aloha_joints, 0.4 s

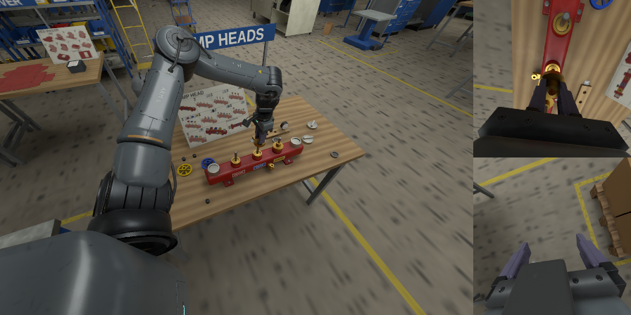R joints -29 18 -14 131 6 -72 17, 348 -220 848, 48 0 -88, 0 -100 0, 94. L joints -35 117 11 90 -63 22 114, 428 578 1036, 0 0 -100, -13 99 0, 25. Torso joints 467. Base. Head 75 52. Camera 180 73 1594, 16 60 -78, 96 -26 0
[-0.608, 2.048, 0.191, 1.562, -1.103, 0.389, 1.983, 0.26, -0.504, 0.316, -0.240, 2.282, 0.110, -1.249, 0.289, 1.00, 0.467, 0.000, 0.000, 0.000, 1.305, 0.900]

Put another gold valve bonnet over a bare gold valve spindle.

[-0.633, 2.044, 0.193, 1.557, -1.080, 0.381, 1.982, 0.14, -0.503, 0.315, -0.241, 2.282, 0.109, -1.249, 0.289, 1.00, 0.467, 0.000, 0.000, 0.000, 1.304, 0.901]
